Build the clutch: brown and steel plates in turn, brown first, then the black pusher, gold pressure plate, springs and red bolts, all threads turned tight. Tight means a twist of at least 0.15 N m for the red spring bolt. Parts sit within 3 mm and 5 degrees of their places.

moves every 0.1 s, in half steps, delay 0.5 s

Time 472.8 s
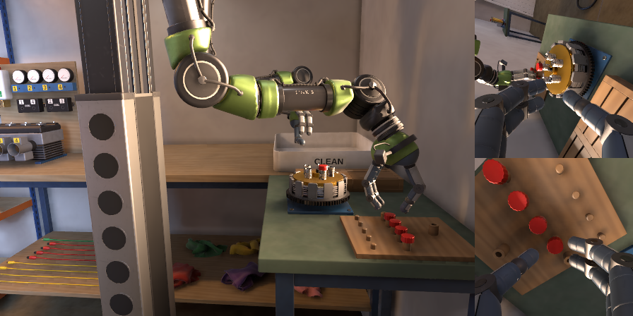C512 R580564425500600500422500563034t500474646i512525647m488525647e482497422 L549539508498548412486587548020t500519646i512482646m488482647e470498526

Rt500506500i500495500m500495500
Rt500501500i500495500m500499500
Rt500505497i500497498m500496498
R498496498t500510495i500493497m500492497
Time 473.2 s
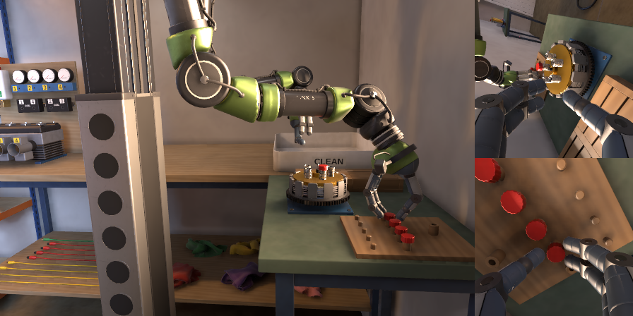C512 R580570425500600500422500563019t500482646i512518647m488518647e483497422 L549539508498548412486587548020t500519646i512482646m488482647e470498526

R498474498t500513494i500493496m500491496
R496448502t500509497i500493498m500493498
R489432522m500492497
R477428543500502502500i500493498
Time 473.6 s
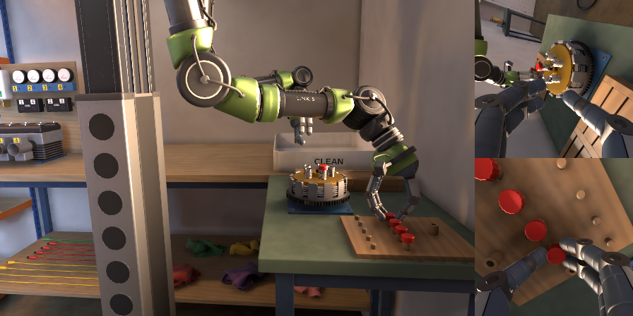C512 R581570425500600500422500563014t500485647i512515647m488516647e483497422 L549539508498548412486587548020t500519646i512482646m488482647e470498526

R470426564
R465422575500504502500t500510496i500492497
R462422582502504502500t500511496i500491497m500491497
R459426586502506504500t500512495i500490496m500490496
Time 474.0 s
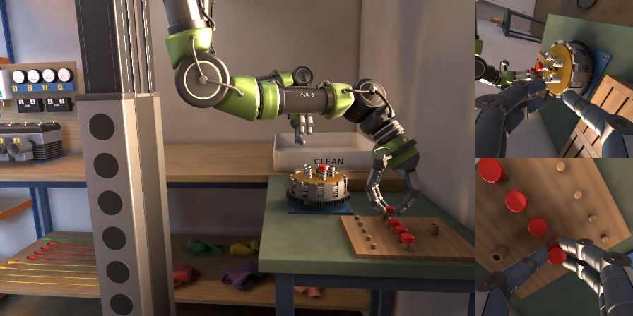C512 R580565425500600500422500563012t500486645i512515646m488516647e482497422 L550539508498548412486587548020t500519646i512482646m488482647e470498526

R456436593502508504500
R454448597502510504500
R453472601502510504500
R453496603504512503500
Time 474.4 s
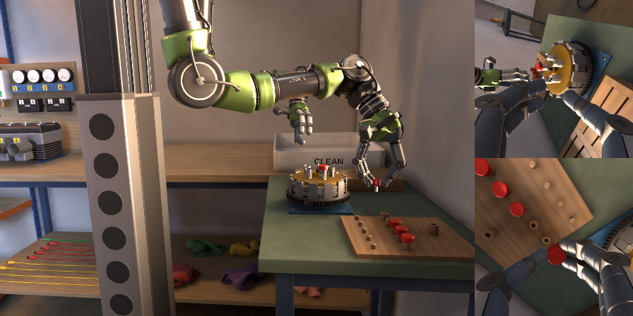C512 R576552436500600500423500564012t500486645i512515647m488516647e479498423 L549539508498548412486587548020t500519646i512482646m488482647e470498526

R458522594504512503500
R464538577504512503500
R476532548
hold
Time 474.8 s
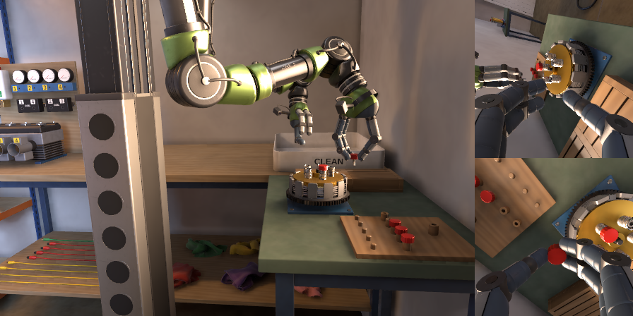C512 R568541452498600501426498568011t500486645i512515646m488515646e479497425 L549539508498548412486587548020t500519646i512482646m488482647e470498526

hold
R498500498
hold
hold
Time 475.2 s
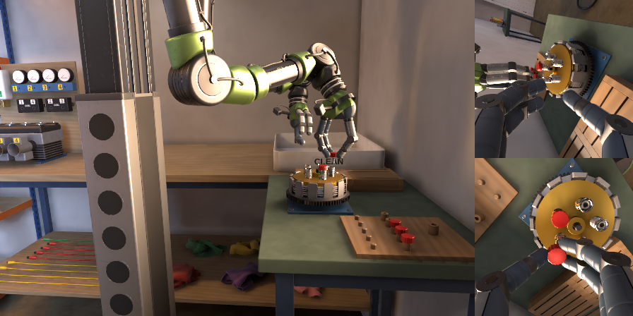C512 R561545468497600503431496573011t500486645i512515646m488515646e481497429 L549539508498548412486587548020t500519646i512482646m488482647e470498526

hold
R498502498
R499506496
R499510496
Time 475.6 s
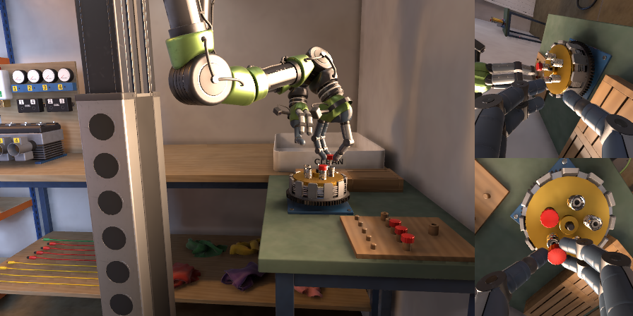C512 R560546470496600504432495573011t500486645i512515646m488515646e481497430 L549539508498548412486587548020t500519646i512482646m488482647e470498526

R499512496500500502500
R498512498
R498512500500500500500
R498512500
R498512500
R498508498
